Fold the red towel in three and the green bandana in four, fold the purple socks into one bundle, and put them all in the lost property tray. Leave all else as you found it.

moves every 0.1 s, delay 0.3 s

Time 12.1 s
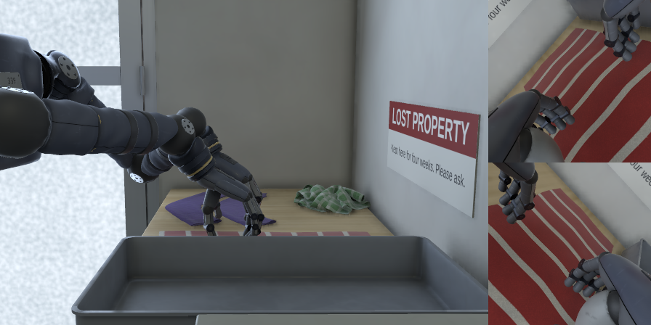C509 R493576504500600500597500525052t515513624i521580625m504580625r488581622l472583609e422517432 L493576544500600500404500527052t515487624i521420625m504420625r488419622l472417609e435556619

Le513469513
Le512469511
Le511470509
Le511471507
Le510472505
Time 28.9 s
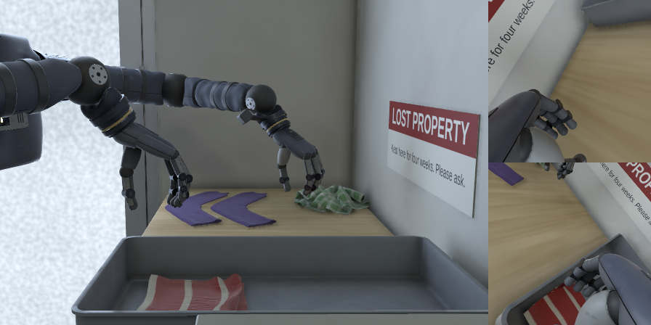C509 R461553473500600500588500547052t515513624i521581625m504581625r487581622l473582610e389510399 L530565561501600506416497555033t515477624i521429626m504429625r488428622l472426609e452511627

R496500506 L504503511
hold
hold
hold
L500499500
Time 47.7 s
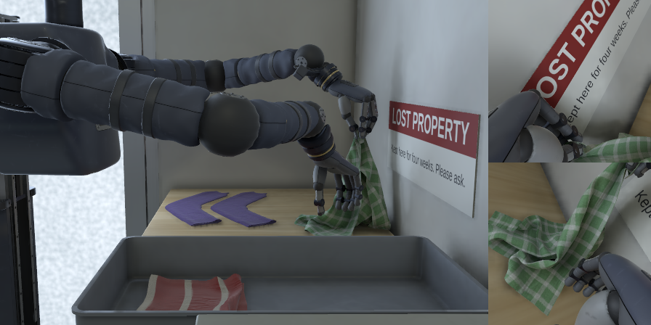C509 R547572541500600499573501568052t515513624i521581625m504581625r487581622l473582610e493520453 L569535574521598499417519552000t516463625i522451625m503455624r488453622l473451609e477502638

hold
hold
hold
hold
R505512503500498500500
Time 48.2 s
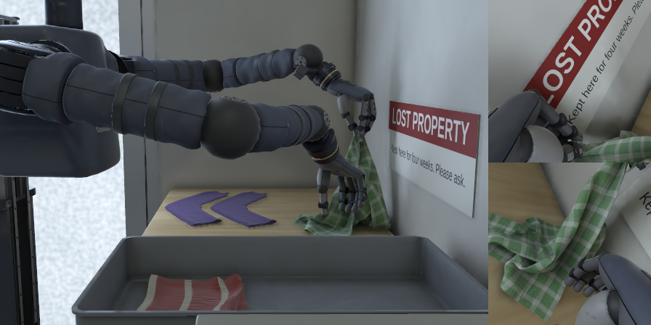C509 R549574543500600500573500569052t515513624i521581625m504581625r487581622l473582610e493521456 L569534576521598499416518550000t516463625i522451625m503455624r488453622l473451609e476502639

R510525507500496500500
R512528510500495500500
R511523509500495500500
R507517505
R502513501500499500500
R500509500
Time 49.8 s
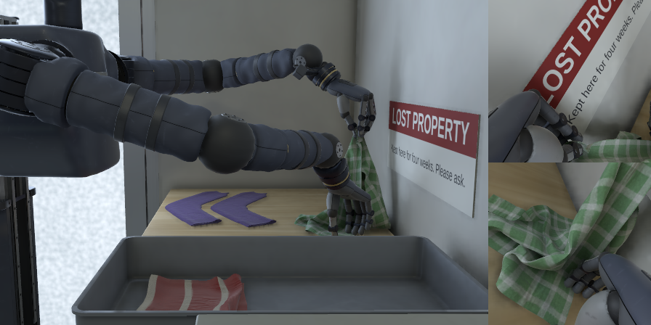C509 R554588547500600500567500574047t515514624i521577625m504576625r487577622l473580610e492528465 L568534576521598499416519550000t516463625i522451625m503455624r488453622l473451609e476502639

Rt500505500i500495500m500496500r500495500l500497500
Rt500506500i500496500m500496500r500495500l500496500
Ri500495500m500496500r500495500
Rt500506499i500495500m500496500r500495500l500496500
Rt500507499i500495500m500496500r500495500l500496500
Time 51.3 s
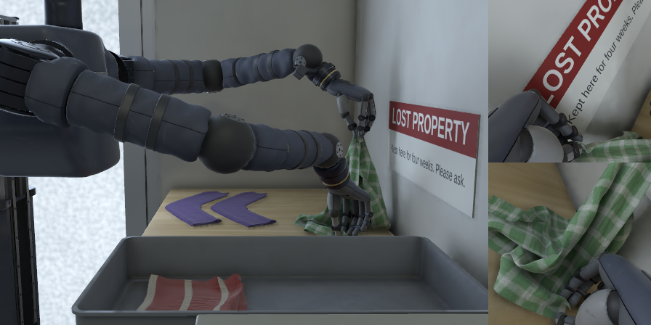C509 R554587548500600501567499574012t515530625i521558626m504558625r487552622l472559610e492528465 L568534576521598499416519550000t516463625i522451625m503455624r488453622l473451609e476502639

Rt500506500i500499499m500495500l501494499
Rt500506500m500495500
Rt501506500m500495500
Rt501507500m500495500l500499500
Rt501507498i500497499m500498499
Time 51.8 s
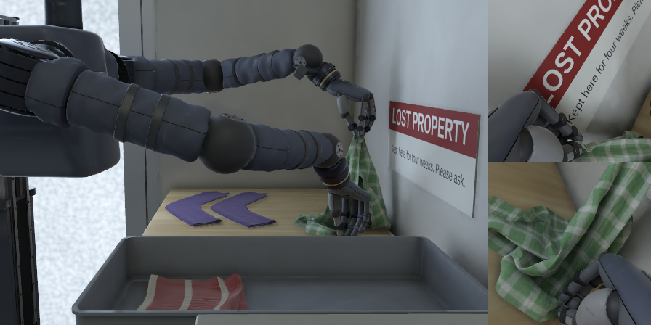C509 R554587548500600501567499574001t514537625i521553625m504552625r487547622l472550609e492528465 L568534576521598499416519550000t516463625i522451625m503455624r488453622l473451609e476502639

Rt502519493i499491497m500495497
Rt503530486i499485494m501492495
Rt504534484i499483493m501490495
hold
Ri496486494
Rt505531485i493491496
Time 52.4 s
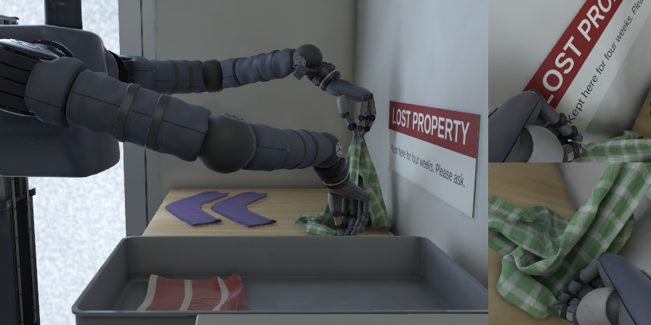C509 R554587548500600500567500574000t515540625i522553625m504551626r487547622l473549609e492528465 L568534576521598499416519550000t516463625i522451625m503455624r488453622l473451609e476502639

hold
Ri496489494
R499504498i499486493
R497495496 L501497498
R495483494i496488494 L501492495
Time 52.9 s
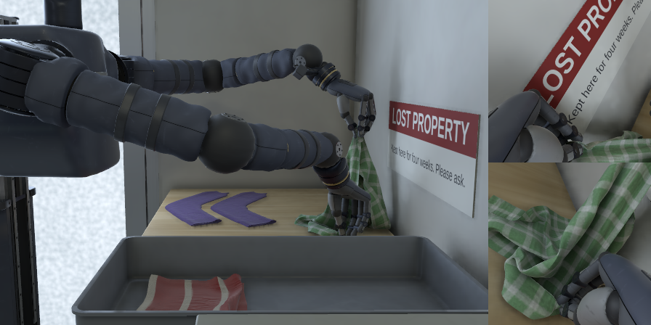C509 R554587548500600500567500574000t512542624i520550625m504551626r487547622l473549609e492528465 L568534576521598499416519550000t516463625i522451625m503455624r488453622l473451609e476502639

R492468491e504483481 L500484490
R488458487e504477475 L498478486
R484453483500501500500e503476472 L498478485499495500500
R482454480500503500500i498487494e500477469 L498481485498490501500
R480455478500503499500e498476468 L499482485498489501500
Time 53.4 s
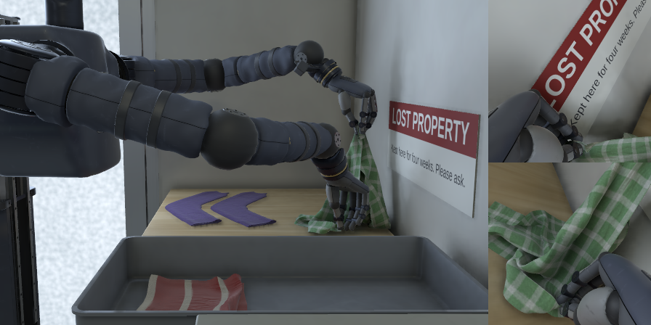C509 R552580546500600500567500574000t513543624i522550625m504551626r487547622l473549609e493525460 L569531574521598499416518550000t516463625i522451625m503455624r488453622l473451609e477500638

R479455478500503499500 L499482485498489500500
R479455477499503500500 L499481484498488500500
R479455477499503500500 L499479483498488501500
R478456477500503500500 L499479482498488501500
R479456476500503500500 L499480481498488501500
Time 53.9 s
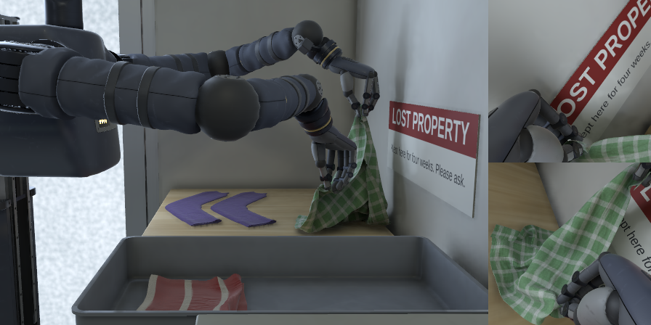C509 R542553534502600500571498571000t513543624i523550625m504551626r487547622l473549609e492510441 L568519565520598499408519534000t516463625i522451625m503455624r488453622l473451609e483494631

R479457476500503500500 L499482481498488500500
R478457476500503499500e488475477 L499482480498488500500
R478457475500503499500 L500484479498487501500
R478457474500503499500 L500484478498487501500e510484475
R479461474 L500487478498487500500e509484474
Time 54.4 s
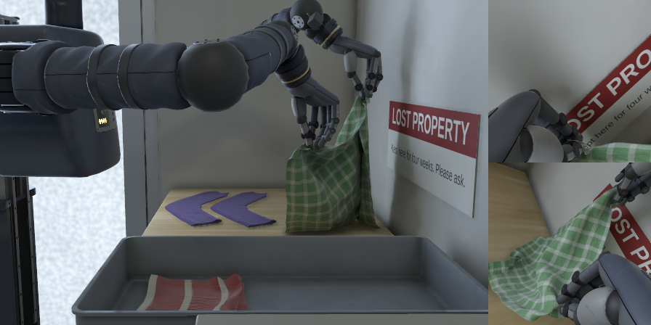C509 R531532522503600500574498567000t513543624i523550625m504551626r487547622l473549609e488501430 L568509556519598500403519513000t516463625i522451625m503455624r488453622l473451609e488489623

R480463475500502500500 L500488479498487500500
R482467478500502500500 L500490481498489501500
R484471481500502499500 L500491484498490501500
R487477485499502499500 L501493487498492500500
R490482489 L501494490499493500500
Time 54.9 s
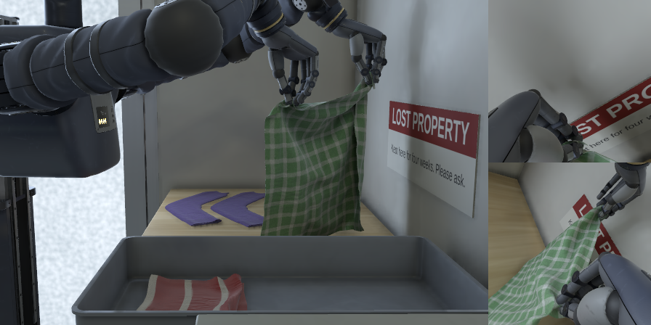C509 R519508507506600500578496563000t513543624i523550625m504551626r487547622l473549609e479488417 L568501544518598500403518486000t516463625i522451625m503455624r488453622l473451609e495480606

R494490494 L500497494
hold
R500500500
hold
hold
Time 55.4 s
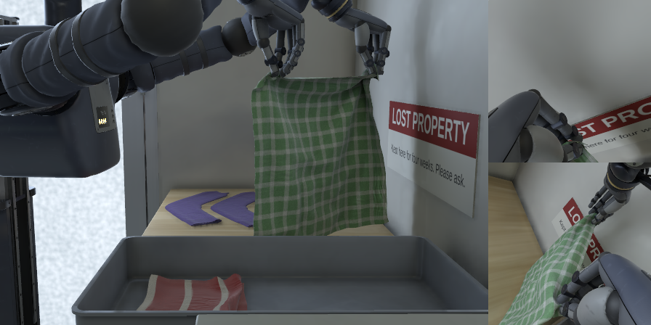C509 R513499500507600499579495561000t513543624i523550625m504551626r487547622l473549609e476484414 L568498538517599500405517475000t516463625i522451625m503455624r488453622l473451609e497478599

hold
hold
hold
hold
hold
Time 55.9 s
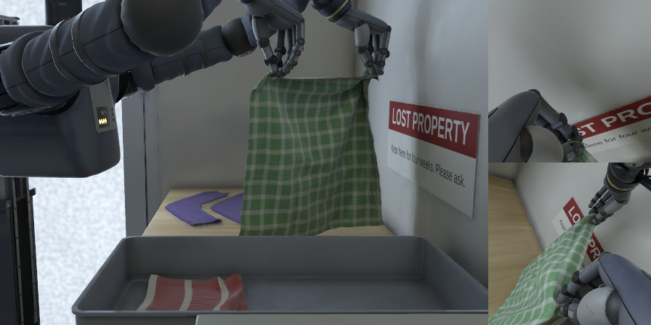C509 R514499500507600499579495561000t513543624i523550625m504551626r487547622l473549609e476484414 L568498538517599500405517475000t516463625i522451625m503455624r488453622l473451609e497478600

hold
R497514503501500501500 L499514504500500501500
R495528507501501502500 L496529508500500502500
R491535514500501503500 L492537516500500503500e497517523
R486534522500500504500 L488535523500500503500e493515529
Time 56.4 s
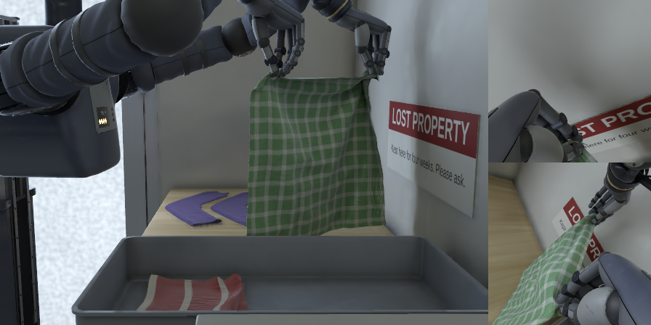C509 R514499500507600499579495561000t513543624i523550625m504551626r487547622l473549609e476484414 L568498538517599500405517475000t516463625i522451625m503455624r488453622l473451609e497478600

R480527530 L481527531500500502500e489513534
R476520535500500503500 L476520536500500502500e484512539
R474517537500500504500 L474517538500500502500e480510540
R474517538500500504500 L475517538500500502500
R474517537500500503500e517496535 L476517538500500503500
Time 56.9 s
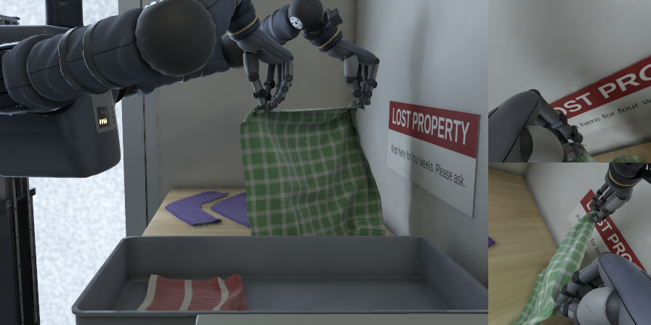C509 R506516512501600500579499561000t513543624i523550625m504551626r487547622l473549609e482490420 L561516549513599500404512475000t516463625i522451625m503455624r488453622l473451609e492487616

R475518537500500503500e516496537 L475517538500500503500
R475520536500500503500 L475520536500500502500
R476524535500500503500 L477523535500500502500
R478530531500500503500 L480529531500500503500
R481535527 L482534527500500504500
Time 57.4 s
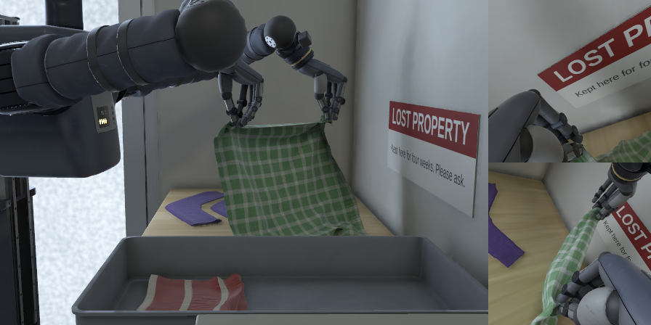C509 R494524530495600500579504561000t513543624i523550625m504551626r487547622l473549609e489489435 L548524568509600500404509475000t516463625i522451625m503455624r488453622l473451609e481492632

R483538523501500502500 L484538524501500504500
R486540519 L487540520501500503500
R493540509 L494539509500500502500
R502536496500500499500e500518496 L503535496e504507498
R513526478500500497500e497510476 L515525479500500499500
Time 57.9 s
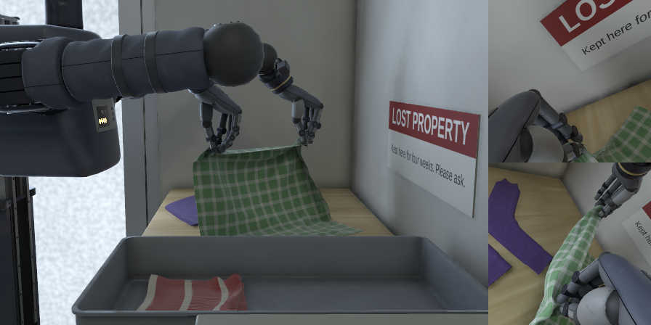C509 R483541546491600500579507561000t513543624i523550625m504551626r487547622l473549609e495495454 L537541584504600500403503475000t516463625i522451625m503455624r488453622l473451609e467500646

R522516465500500496500 L523515466500500497500
R525515461500500497500 L525515461
R524519463500500497500 L524518463
R522525466 L522523468501500501500
R520527470500500498500e485512465 L521527472500500502500e525509469
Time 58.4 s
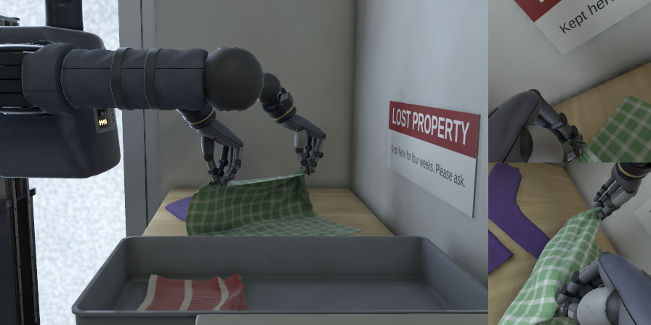C509 R486557541494600500579504561000t513543624i523550625m504551626r487547622l473549609e494504448 L541557579503600499403503475000t516463625i522451625m503455624r488453622l473451609e472505642

R518526473500500498500 L518526475
R515523477 L515522478500500501500
R512519481500500499500 L512518482
R509515486 L510514486500500501500
R505508492 L505508493
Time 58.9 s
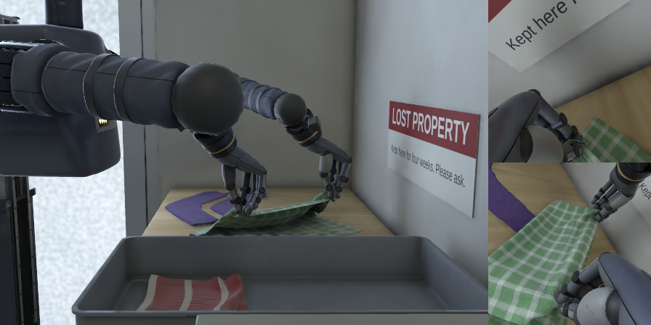C509 R498570523498600501579501561000t513543624i523550625m504551626r487547622l473549609e487510428 L553570561502600500403501475000t516463625i522451625m503455624r488453622l473451609e488510625

L502502498
R500500500
hold
hold
hold
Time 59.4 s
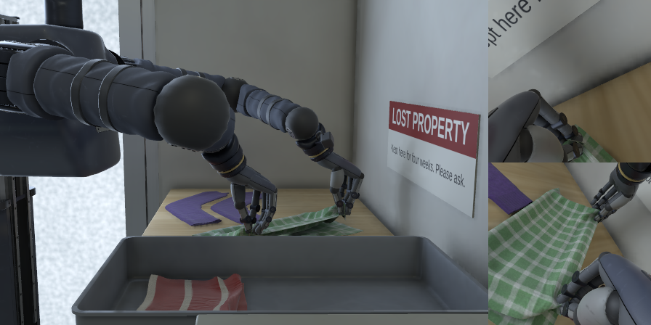C509 R502576517499600501579500561000t513543624i523550625m504551626r487547622l473549609e483513422 L557576555500600500403500475000t516463625i522451625m503455624r488453622l473451609e492514618

R503510495499500499500 L502510497
R506520491 L504520494
R506523490 L505522492
R505519491e495507494 L504518493500500499500
R502510495e498502498 L502510496
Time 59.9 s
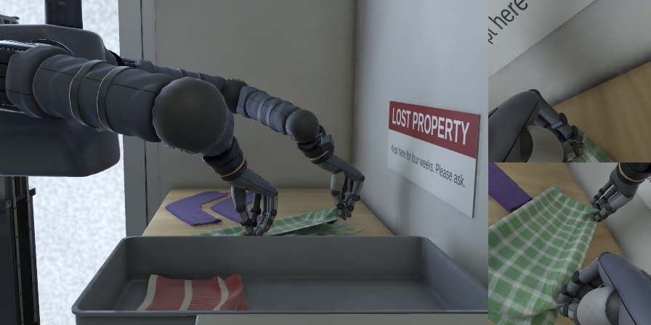C509 R503579516500600500579500561000t513543624i523550625m504551626r487547622l473549609e483514421 L557579554500600500403500475000t516463625i522451625m503455624r488453622l473451609e492515617

R500503498
hold
hold
hold
Rt505527486i497488494m501490495r500501500l500501501 Lt503471487i497516493m502506497r500499500l499499500
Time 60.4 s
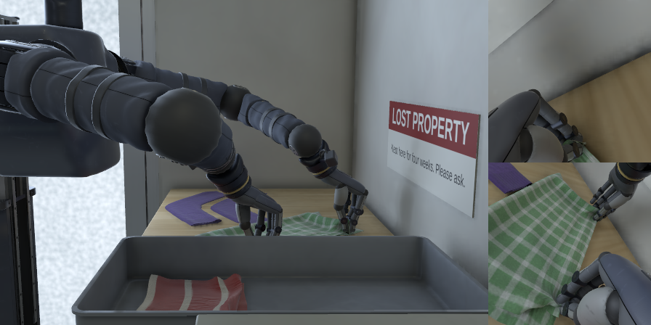C509 R505585513500600500579500561000t513543624i523550625m504551626r487547622l473549609e481518419 L559585552501600500403500475000t516463625i522451625m503455624r488453622l473451609e493519614

R500499500t504511494i498500498m500502498r499511501l497510502 L500499501t501486494i499499500m501495500r499489502l497491501
R500498500t502486500i500516501m500521501r499522502l497522502 L500498501t500511500i500482502m499476503r499476502l497479502
R500497500t502472501i500525501m500524501r500528501l500528500 L500497500t499525500i500470500m499467501r499474501l500472500
R500490500t502467501i499523500m501518499r501518499 L500490499t500528501i499472499m501473501r501477499e501492501
R500482500t500481500i499515499m500512498r501507498 L500482499t500516500i499484498m502487499r501488498e502488501
R500476500i500506500r501506498l502506499 L499477500m501496499l501493499
R500475500t500499500m500504500l501504499 L499475500t500500499
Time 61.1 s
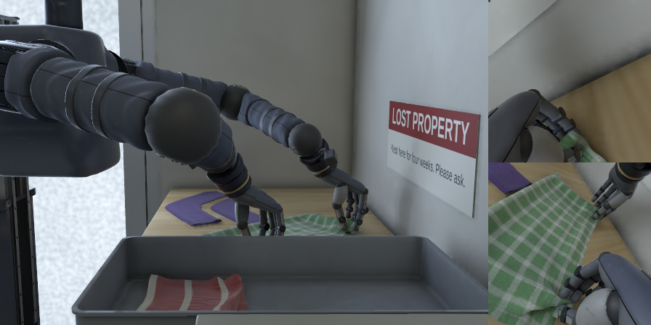C509 R505585513500600500579500561020t515532624i522565626m504569627r486568624l470570611e481517419 L559584552501600500403501475022t515472624i522436627m502433627r487431623l470431611e493519614

R500478500 L500478500t500499500
R500483500r500502500 L501483500
R500490500 L500490500
hold
hold
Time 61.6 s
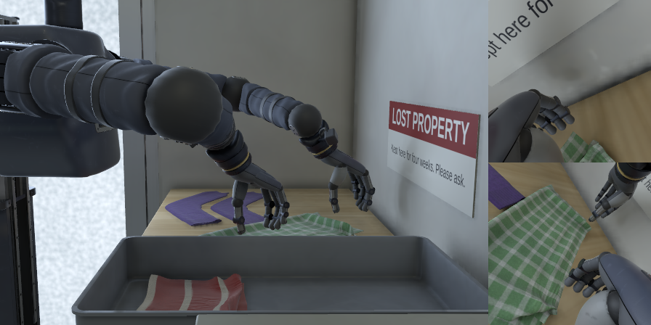C509 R505573513500600500579500561052t515513624i521580626m504580625r488580621l472583609e481511418 L559573552501600500403501475052t515487624i521420625m504420625r488419622l472417609e494513615

hold
R507501507500497500500 L486501502500502500500
R515502514500494500500e509496513 L471502505500504500500e490498518
R520502520500492499500e512495517 L461504509500505501500e486497523
R523503523500490499500 L456504510500506501500
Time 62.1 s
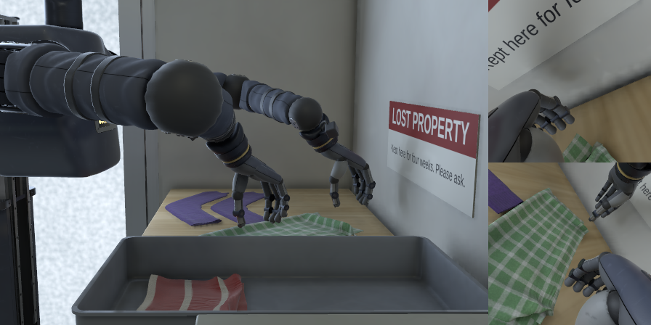C509 R506571514500600500578500562052t515513624i521580626m504581625r488581621l472583609e482509419 L557571552501600500403501476052t515486624i521420625m504420625r488419622l472417609e493512617

R524504524500490500500 L453504509500507501500
R524504523500490500500 L453504509500507501500
R523503522500490500500 L456504509500506500500
R521503520501491500500 L459504508500505500500e483500519
R519502518501493500500 L464503507500505501500e485498516
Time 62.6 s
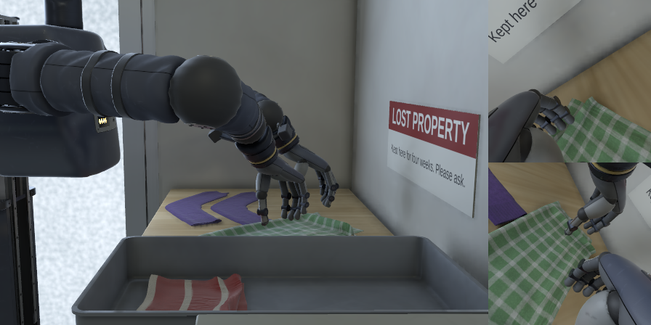C509 R517573525500600499568500574052t515513624i521580626m504581625r488581621l472583609e487507428 L536572556500600500401500486052t515486624i521420625m504420625r488419622l472417609e486512628

R516502515500494499500 L469502506500505501500e486500513
R513502512500495499500 L475502504500504501500e489499511
R510501509501496500500 L480502503
R506501505 L489501502500501500500
R502500502500499500500
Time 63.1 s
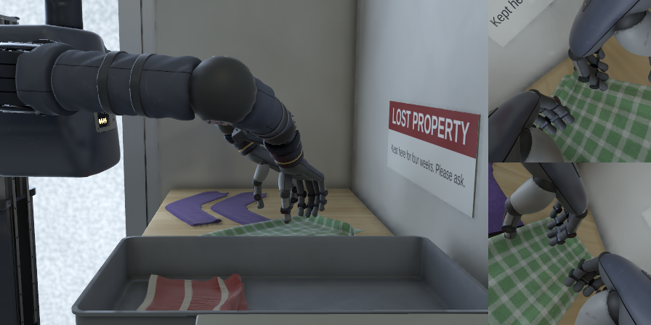C509 R527574535501600499556500583052t515513624i521580626m504581625r488581621l472583609e492507439 L516574560500600500400500496052t515486624i521420625m504420625r488419622l472417609e476513638

R500500500
hold
hold
hold
R499512499 L500512500
R499523499e500512503 L500523500
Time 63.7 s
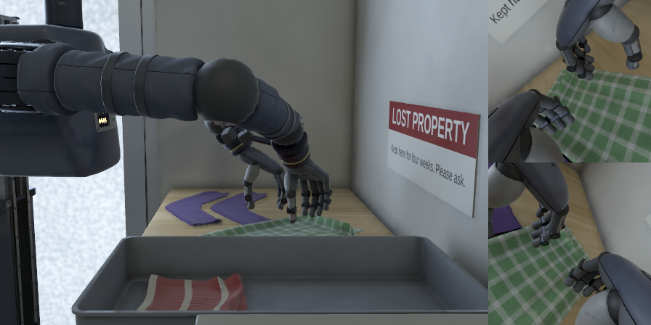C509 R529575537500600500553500585052t515513624i521580626m504581625r488581621l472583609e493508442 L512575561500600500400500497052t515486624i521420625m504420625r488419622l472417609e474513640

R500526499e500513504 L500525499
R501521499e500509503 L500521499
R500517499e499509501 L499517500
R499512500 L500513500
R499508500 L500508500
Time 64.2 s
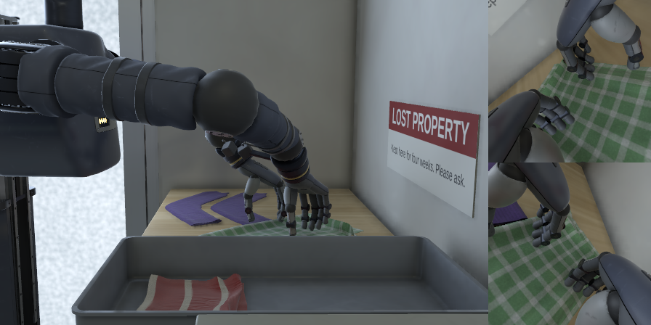C509 R529584536500600500553500585052t515513624i521580626m504581625r488581621l472583609e492512443 L512584561500600500400500497052t515486624i521420625m504420625r488419622l472417609e474517639

R500506500 L500505500
Rt500501500
hold
Lt500501500
Ri500501500 Li501500501m501499501
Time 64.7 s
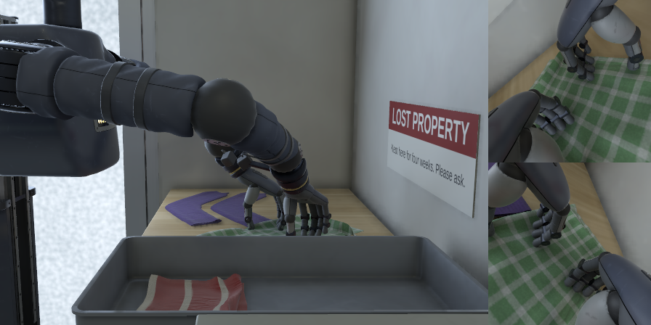C509 R529587536501600500553500585052t515512624i521580626m504580625r488581621l472583609e492515443 L512587561501600500400501497052t515486624i521420625m504420625r488419622l472417609e474519638

Rt500505501i500496500m500496501r500496500l500496500 Lt500496500i501504501m500503501r500504500l501504500
Rt500506500i500495500m500495500r500495500 Lt500495500i500505500m500504500r500505500
Ri500495500m500495500r500495500l500496500 Li500505500m500505500r500505500l500504500
Ri500495500m500495500r500495500l500495500 Lt500495500i500506500m500505500r500505500l500504500
Rt501505500i500495500m500495500r500495500 Lm500505500r500505500l500504500
Rt501505500i500494500m500495500r500495500l500495500 Lt501496500i500506500m500505500r500505500l500504500
Ri500494500m500495500r500496500l500495500 Lt501496500i500507499m500505500r500505500l500504500
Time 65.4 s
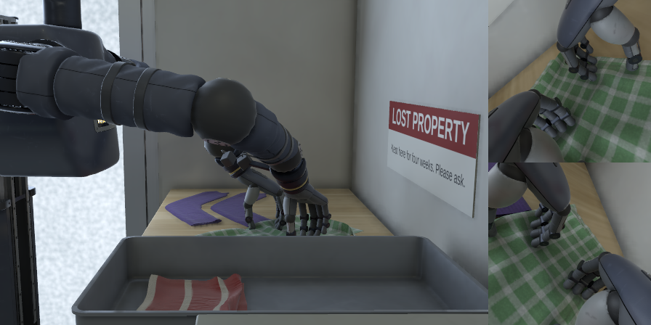C509 R529587537500600500553500585045t514515624i521575626m504576625r488576621l472578609e492515444 L512587561501600499400501497046t514484624i521423626m504424625r488425622l472422609e474519638

Rt501505500i500494500m500495500r500496500l500495500 Lt501495500m500505500r500505500l500504500
Rt501505500i500493499m500495500r500496500l500495500 L499505501501500502500i500507500m500505500r500505500l500505500
Rt500505500i499492499m500495500r500496500l500495500 Lt501495500i500505500m500505500r500505500l500505500
Rt500506500m500495500r500496500l500495500 Lt500495500i500505500m500505500r500505500l500505500
Ri500495500m500495500r500496500l500494500 Lt500495500i500506500m500505500r500505500l500505500
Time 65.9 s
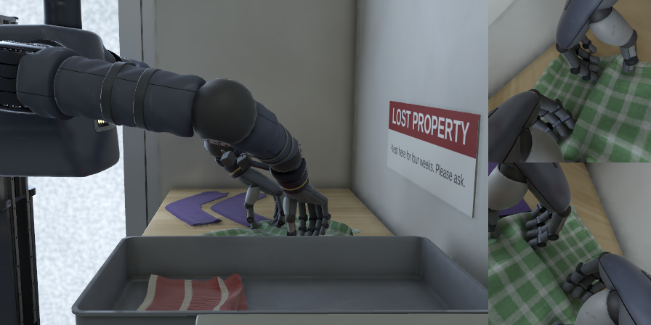C509 R529587537500600500553499585034t515519624i522569626m504567625r488568621l472569609e492515444 L512587560501600500400501497034t515479624i521430625m504431625r488434622l472429609e475519638

Rt500506500i500496500m500495500r500496500l500494500 Lt500494500i500506500m500505500r500505500l500505500
Rt500507500i500496500m500495500r500496500l500494500 Lt500494500i500506500m500505500r500505500l500506500
Rt500507500i500495500m500495500r500496500l501494500 Lt500494500i500506500m500505500r500505500l500506500
Rt500508500i500495500m500495500r500496500l501494500 Lt500494500i500506500m500505500r500505500l500506500
Rt500502500i500495500m500495500r500496500l500494500 Lt500494500i500507500m500506500r500505500l500506500
